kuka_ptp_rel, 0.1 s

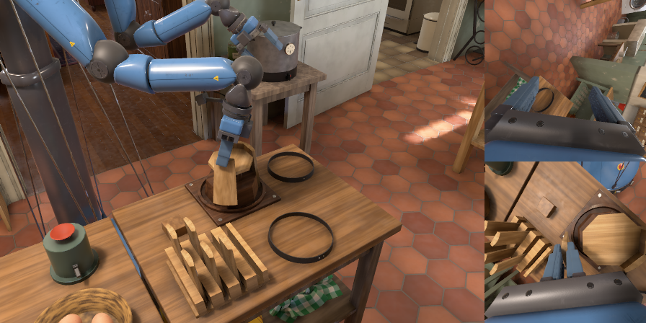R joints -10 32 62 -9 -109 -2, 570 -165 183, -21 -18 -96, -18 97 -14, 12. L joints 10 -2 118 0 -71 -100, 558 303 281, 70 12 -71, 72 -5 70, 94. Torso joints 831. Base. Camera 864 -917 743, -25 78 -58, 95 30 -1

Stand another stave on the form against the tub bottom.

R: PTP_REL {A1 -0.29, A2 -0.11, A3 -0.60, A4 0.51, A5 0.85, A6 1.43}
R: GRIP(0.0)
